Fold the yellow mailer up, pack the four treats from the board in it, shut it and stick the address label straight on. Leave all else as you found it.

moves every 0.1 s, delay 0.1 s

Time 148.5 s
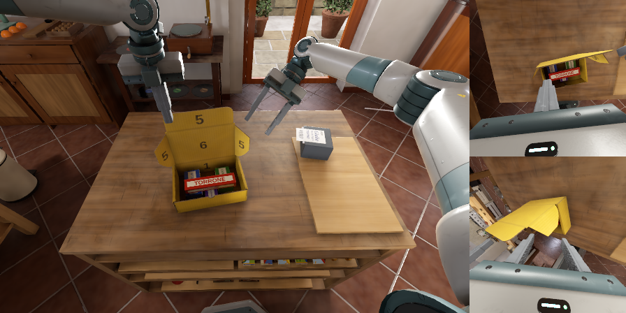C550 R516618382441565452580550468072e597566339 L453597369499600504599500510000e389508313 E491549

R499510505483511513500 L514492515507496501500
R499510505483511513500 L514492515506496501500
R498510505483511513500e485537496 L514494516505497500500
R498511505483511513500e482541496 L514497516
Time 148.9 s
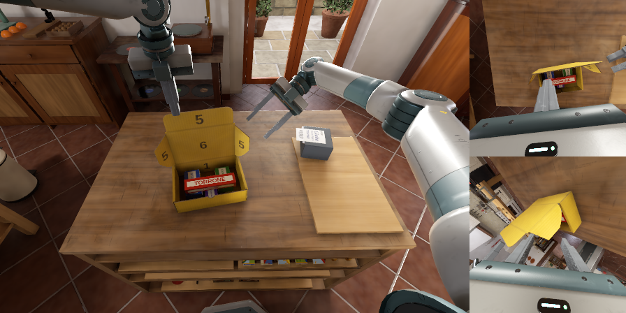C550 R516622384426545450567553449072e595576338 L458595374498599511599500515000e394506314 E491549

R498511505483511513500e481542494 L513501517502499500500
R499510505484511512500e482540493 L511503517
R499507503489508509500 L508502512
hold
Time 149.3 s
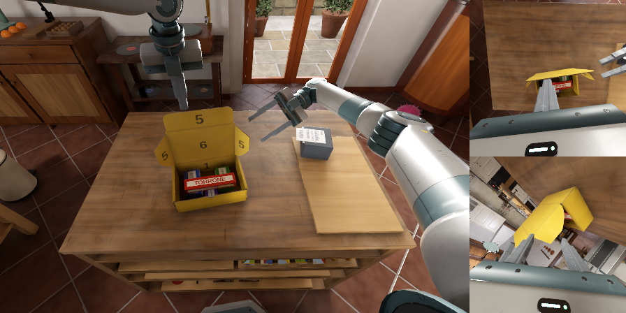C550 R515625386416527453554552433072e591589336 L462594379498599513599500517000e400506317 E491549

hold
R498498497499500500500
hold
hold
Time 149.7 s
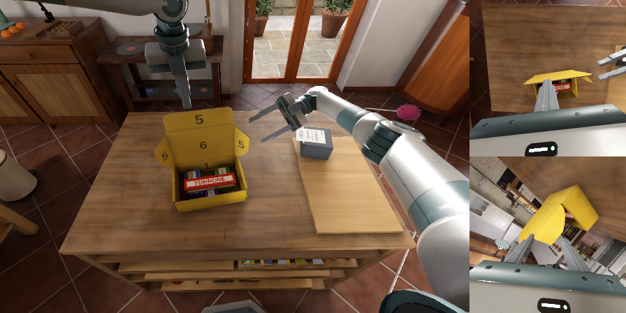C550 R515627387412518456547550427072e590593335 L464595381498599514599500517000e402507318 E491549

hold
hold
hold
R499497496 L498499497
hold
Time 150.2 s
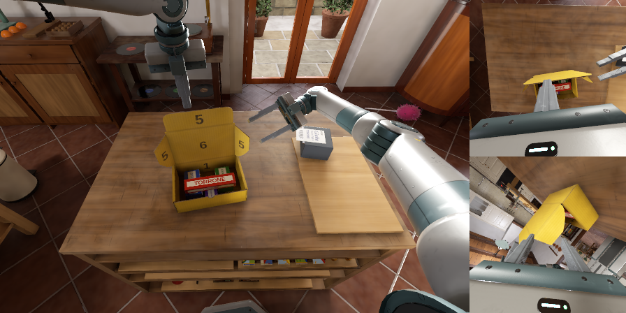C550 R515626387412518456547549427072e590593335 L464595381498599514599500517000e402507318 E491549

hold
hold
hold
L499507500
L498515500
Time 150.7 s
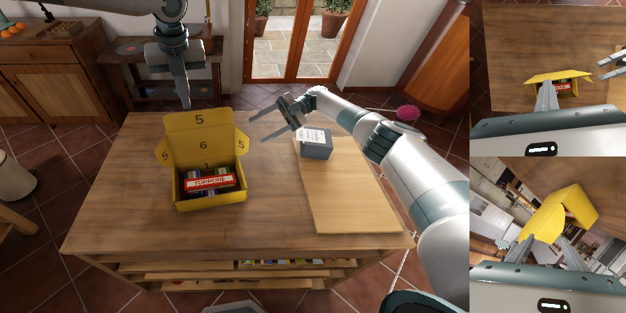C550 R515626386412518456547549427072e590593335 L463595381498599514599500517000e401507318 E491549

L499518498
L500514493
L502509484e499500500
L504506476e497496497
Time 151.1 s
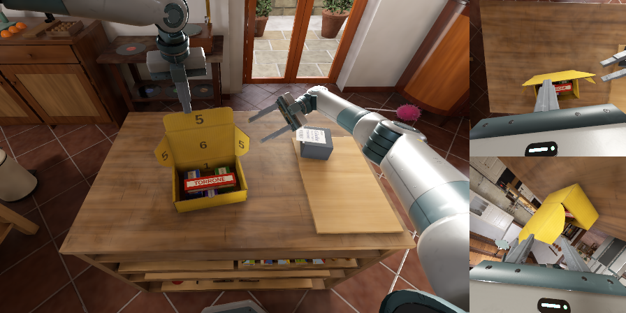C550 R515626386412518456547549427072e590593334 L463599381498599514599500517000e401509319 E491549

L506507467e496493495
L506510463e496495495
L506513463e497497497
L506517466e498500499
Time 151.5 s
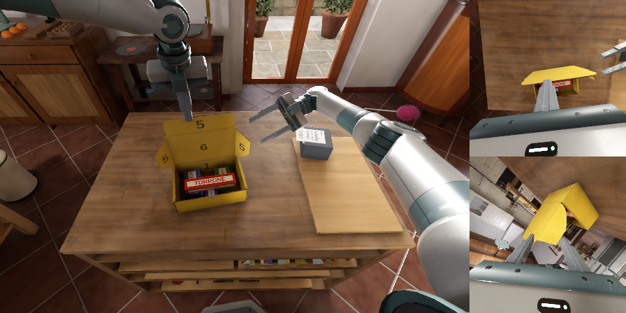C549 R515626387412518456547549427072e590593335 L465601373498599515599500517000e399506318 E491549

L505524469e499504502
L504531472e501509505
L503540476e503515509
L502544482e504520512
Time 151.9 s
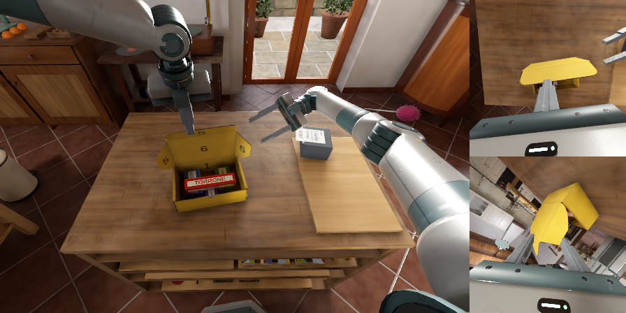C549 R515626387412518456547549427072e590593336 L467605363498599515599500517000e399505317 E491549

L501544489e505522513
L500543494e506525515
R499498497 L498542504e506528515
L496539509499499499500e502530514
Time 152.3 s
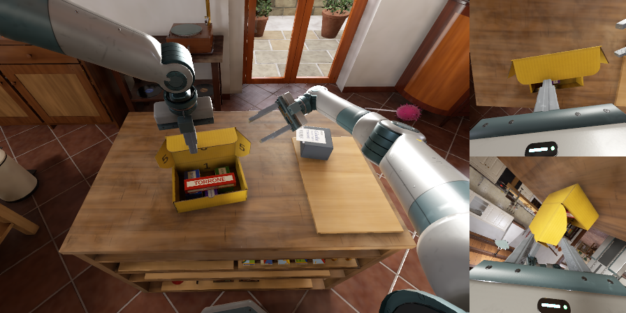C550 R515626387412518456547549427072e590593335 L467619358498599514599500517000e400510319 E491549

L492527504496497494500e484528505
L488514494493495488500e464526495
L484504485491493483500e448525485
L481499480490492481540e442526479
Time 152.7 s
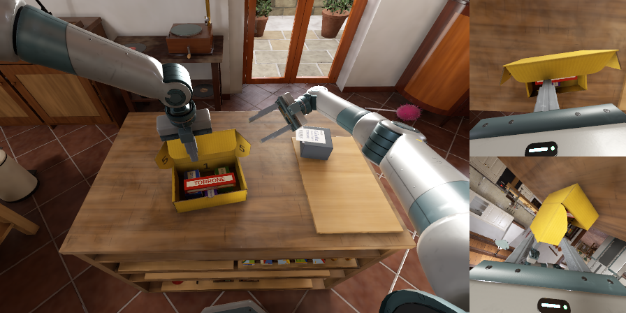C550 R515626386412518456547549427072e590593335 L466629359503599510598495519000e396519321 E491549

L479497480489492480540e440530475
L477496483489492480540e441533472
L474496486489492480532e444536470
L470496489489492480500e446538467
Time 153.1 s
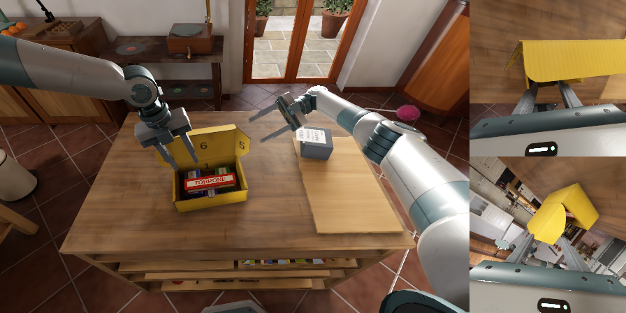C550 R515626386412518456547549427072e591593335 L459629354523597499593478530055e377527314 E491549

L467496491489492480500e451538466
L466496492489492480500
L466496492489492480500
L467496492489492481500
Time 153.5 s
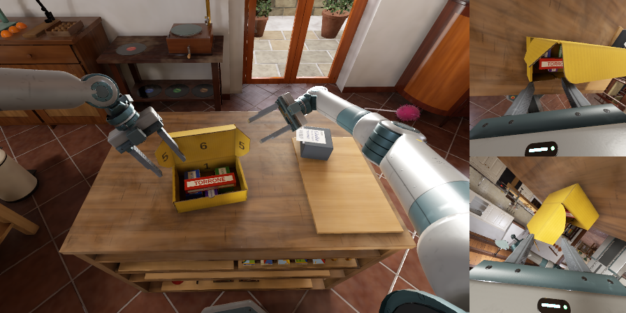C550 R515626386412518456547549427072e591593335 L449628351545589490583463542072e360539303 E491549

L467495492489492481500
L468495493489492481500
L470496496489492480500
L473496500489492480500
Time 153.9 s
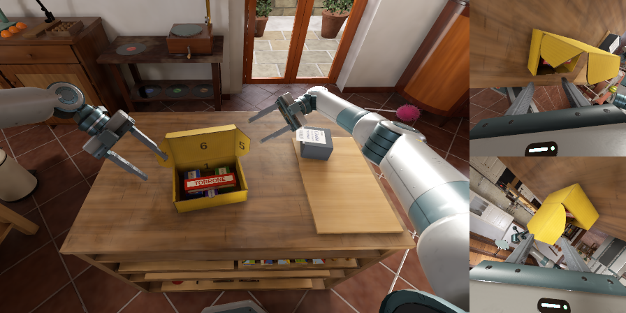C550 R515626386412518456547549427072e591593335 L440627349562577484571454553072e349550292 E491549

L476497506489492480500
L480497512489492480500e501537498
L485498521489492480500e508541505
L490499528489492481500e516547514
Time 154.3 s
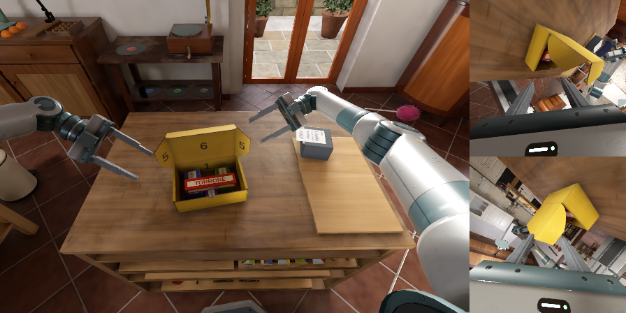C550 R515626387412518456547549427072e591593335 L430626351580557482553447567072e346561288 E491549

L495500534489492481500e524550521
L498501538489492481500e531553525
L500501540489492480500e538554527
L500501538490492481500e541551528
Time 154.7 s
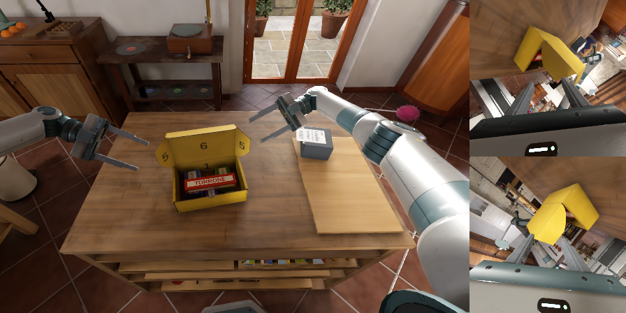C550 R515626387412518456547549427072e591593335 L427626362592536483535448578072e352576292 E491549

L501501526493494486500e532536521
Le520520513
hold
hold
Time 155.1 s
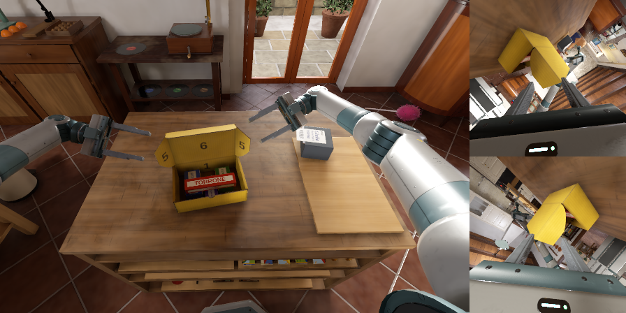C550 R515626386412518456547549427072e591593334 L427626371597518487520451585072e361589298 E491549

hold
hold
hold
L501499499
L502499500
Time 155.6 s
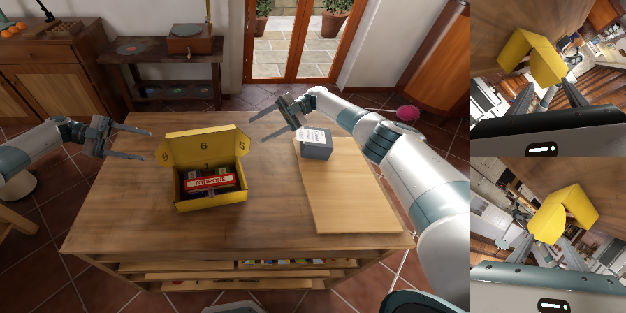C550 R515626386412518456547549427072e591593335 L427627372598517487520451585072e362589298 E491549

hold
hold
hold
hold
R482499493503500500500e493509499 L520499499502500501500e504511500
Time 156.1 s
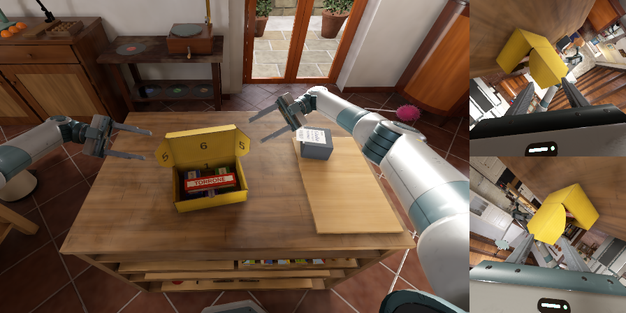C550 R515626386412518456547549427072e591593335 L428627372598517487520451585072e362589299 E491549

R464500488505499501500 L539499499503500502500e507520497
R454500485 L549499501503500501500e513526499
R456499486 L546498502e516526501
R464499487e487514498 L538498502e516523502
